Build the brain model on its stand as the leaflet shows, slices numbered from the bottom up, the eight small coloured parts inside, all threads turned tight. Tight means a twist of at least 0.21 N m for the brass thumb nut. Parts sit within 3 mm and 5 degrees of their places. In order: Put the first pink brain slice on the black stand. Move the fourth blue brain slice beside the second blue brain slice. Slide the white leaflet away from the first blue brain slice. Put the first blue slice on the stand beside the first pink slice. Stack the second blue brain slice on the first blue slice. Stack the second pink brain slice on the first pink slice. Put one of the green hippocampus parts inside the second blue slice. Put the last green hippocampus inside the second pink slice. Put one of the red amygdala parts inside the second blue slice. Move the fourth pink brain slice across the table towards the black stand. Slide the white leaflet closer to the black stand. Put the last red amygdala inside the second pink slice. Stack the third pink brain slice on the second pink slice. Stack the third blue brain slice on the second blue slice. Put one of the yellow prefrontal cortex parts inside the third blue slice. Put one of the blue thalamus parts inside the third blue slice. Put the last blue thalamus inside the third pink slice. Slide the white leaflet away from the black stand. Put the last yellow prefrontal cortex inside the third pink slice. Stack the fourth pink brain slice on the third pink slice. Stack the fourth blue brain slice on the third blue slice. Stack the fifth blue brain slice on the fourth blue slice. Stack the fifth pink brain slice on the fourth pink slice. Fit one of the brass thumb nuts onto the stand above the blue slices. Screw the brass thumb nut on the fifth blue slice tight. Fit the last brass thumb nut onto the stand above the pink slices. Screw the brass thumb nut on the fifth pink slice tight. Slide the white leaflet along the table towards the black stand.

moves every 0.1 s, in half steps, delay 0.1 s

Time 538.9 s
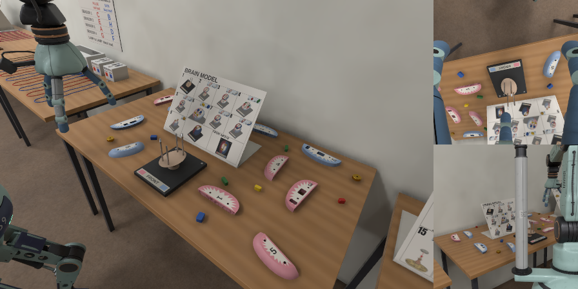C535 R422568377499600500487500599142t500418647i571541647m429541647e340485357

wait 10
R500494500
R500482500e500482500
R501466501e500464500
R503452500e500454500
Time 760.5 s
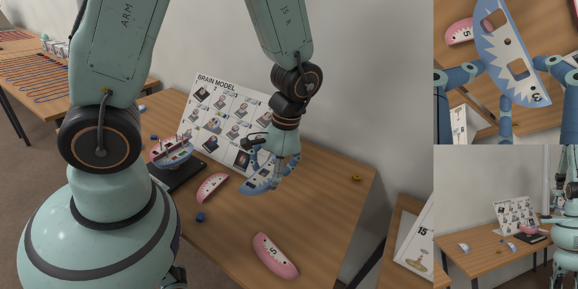C535 R541602359499600500517500599064t500463646i540523647m468519646e493469344

R500500500
hold
hold
B497502500
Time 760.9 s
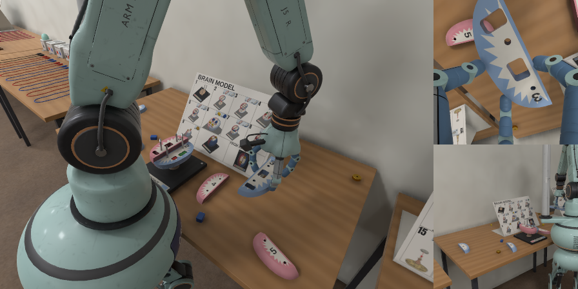C535 R541602359499600500516500599064t500463646i540523647m468519646e493469344

Ri482493496 B493507500
B489512500
B485517500
B480521500
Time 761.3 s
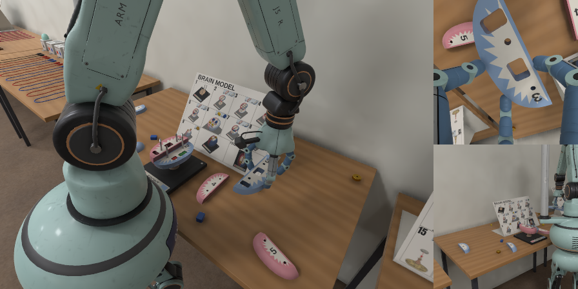C535 R537602362499600500516500599064t500463646i540523647m468519646e490469346

B476525500
Ri481494496 B473528500
Rt501503499 B471531500
B468534500
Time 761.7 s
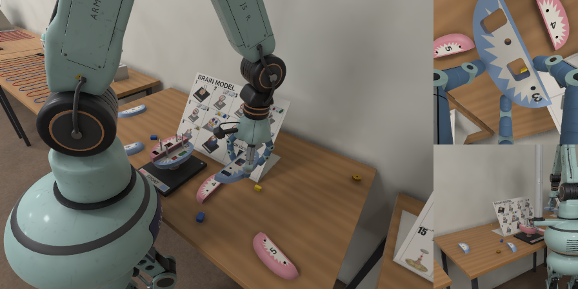C535 R525602372499600500516500599064t500463646i539523647m467519646e479469356

B466536500
B465537501
B465537501
B465537500
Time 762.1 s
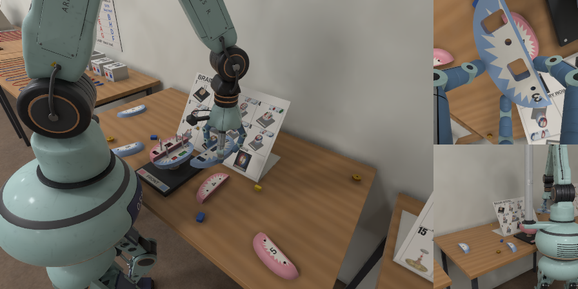C535 R508602386499600500516500599064t500463645i539523647m467519646e463469369

Rt501503500m513500497 B466536500
Rt501503500 B467535500
Rt501503500 B469533500
Rt501503499 B472530500
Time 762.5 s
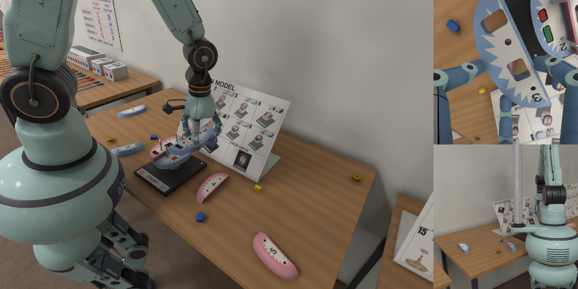C535 R490602401499600500516500599064t500463646i539523647m467519646e442469385

Rt501503499 B474527500
Rt501503499 B478524500
B482520500
Rm513499497 B486515500
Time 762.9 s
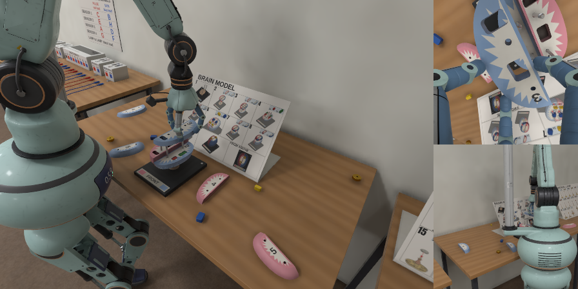C535 R479602409499600500516500599064t500463646i539523647m467519646e433469393

Rt501503500 B490510500
Rt501503500 B495505500
hold
Rt501503499
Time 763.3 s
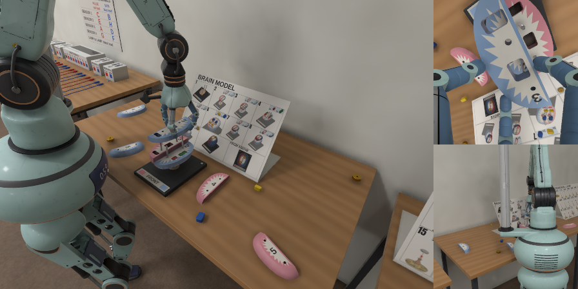C535 R475602412499600500516500599064t500463646i539523647m467519646e428469397

Rt501503499
Rt501503499i481494496
Rt501503499
Rt501503499
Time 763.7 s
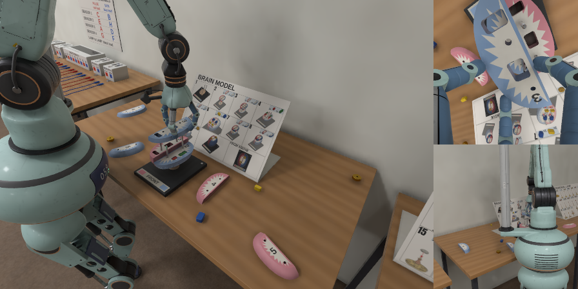C535 R476602412499600500516500599064t500463646i539524647m467519646e428469397

hold
hold
R506516500497498500500
R510530501494496500500t501502500
R509524502t501502500
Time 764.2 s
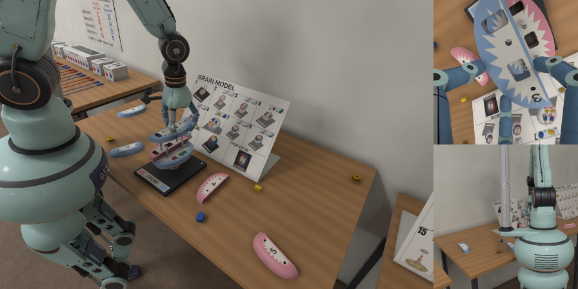C535 R476603412499600499516501599064t500463646i539524647m467519646e429469398

hold
Rt501503499
Rt501503499
R500500500t501503499
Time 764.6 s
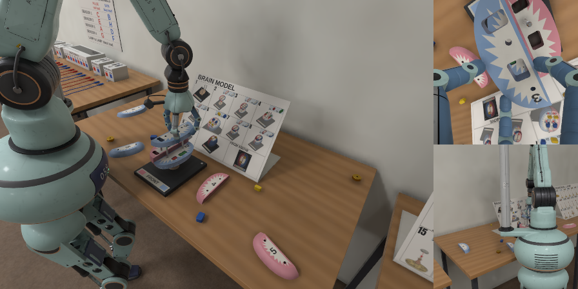C535 R477606412499600497515503599064t500463646i539524647m467519646e432471399

R501502501
R500504500
R500506500
R500508500
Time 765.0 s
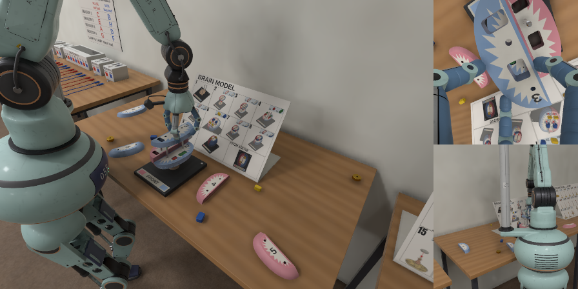C535 R477607412499600497515503599064t500463646i539524647m467519646e433471399

R500510500
R500510500
R500510500
R500510500
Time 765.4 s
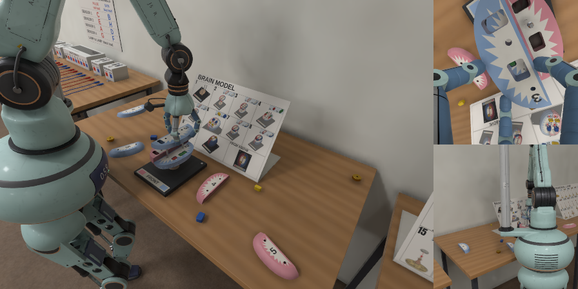C535 R477609412499600497515503599064t500463646i539524647m467519646e435472399

R500510500
R500508500
R500508500
R500510500
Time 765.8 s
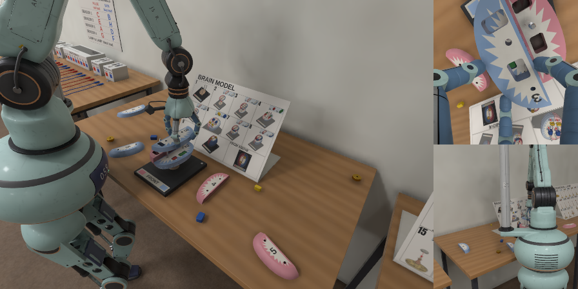C535 R477611412499600497514503599064t500463646i539524647m467519646e437473400

Rm513500497
R500500500t500504499i485490497m511495497
hold
hold
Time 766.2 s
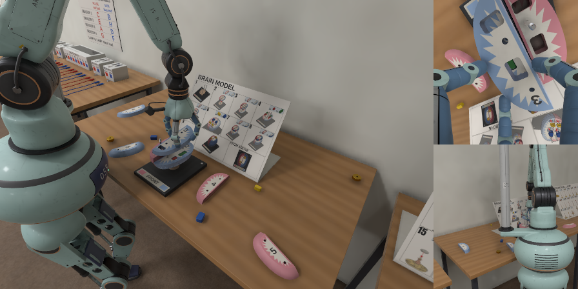C535 R477612412499600497515503599061t500465645i538522646m466517646e437474400

Rt500504499i485492497
Rm511497497
hold
Rm511498498
R500498503489502501500
R499496507475504501500
R499498507477504501500
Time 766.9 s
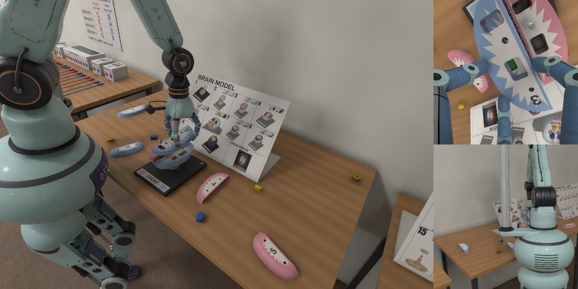C535 R477612412498600492516509598060t500466645i538522646m466516646e437474401

R500504503489502501500i486492497m512497497
hold
Ri486494497
hold
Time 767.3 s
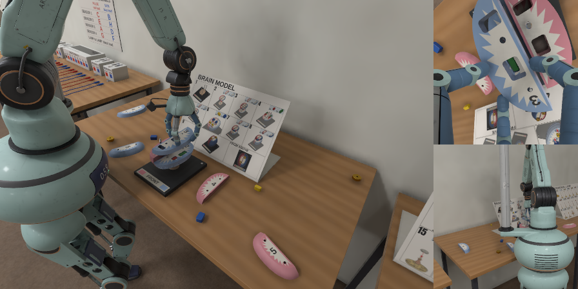C535 R477612413498599484517517597057t500469644i537520646m466515646e438475405

hold
R500500500500500500500
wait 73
R500502500497500500500
R499506501494500500500
R500508503493500502500
